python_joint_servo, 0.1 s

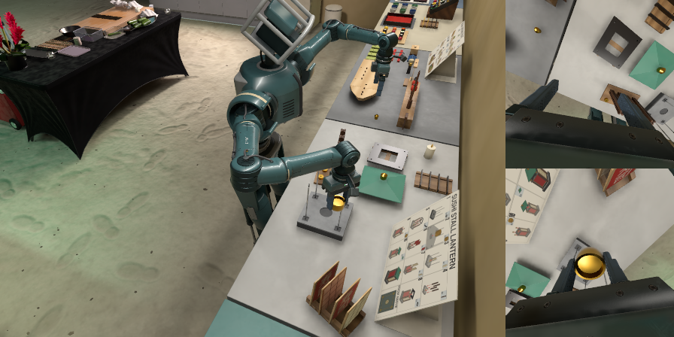R joints 105 69 -105 115 -85 87 -93, 401 -314 254, 1 0 -100, -66 -75 -1, 49. L joints 133 74 -123 107 103 -95 45, 398 388 329, 0 -1 -100, 25 -97 1, 110. Torso joints 490. Base. Camera 492 -1108 1086, -34 67 -66, 91 42 -4
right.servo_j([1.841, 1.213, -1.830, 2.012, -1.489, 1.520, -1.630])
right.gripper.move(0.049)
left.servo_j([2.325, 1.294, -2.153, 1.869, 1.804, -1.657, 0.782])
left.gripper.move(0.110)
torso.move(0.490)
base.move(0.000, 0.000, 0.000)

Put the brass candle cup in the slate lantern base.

right.servo_j([1.912, 1.168, -1.838, 2.178, -1.425, 1.536, -1.660])
right.gripper.move(0.039)
left.servo_j([2.328, 1.292, -2.151, 1.865, 1.808, -1.662, 0.781])
torso.move(0.487)
